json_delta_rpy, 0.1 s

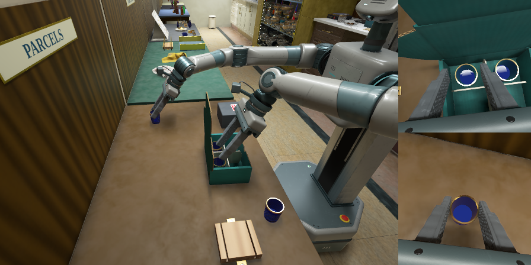R 926 -68 834, 60 7 -80, 12 -99 0, 47. L 659 283 895, 50 0 -86, 1 -100 0, 54. Base. Camera 765 779 1338, -5 -80 -60, -100 6 0

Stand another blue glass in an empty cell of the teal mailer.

{"right": {"position": {"x": -3.9, "y": 1.0, "z": 16.4}, "grip": 0.32}, "left": {"position": {"x": -11.7, "y": 16.0, "z": -1.3}, "rotation": {"roll": 0.1, "pitch": 0.6, "yaw": 1.5}, "grip": 0.56}}
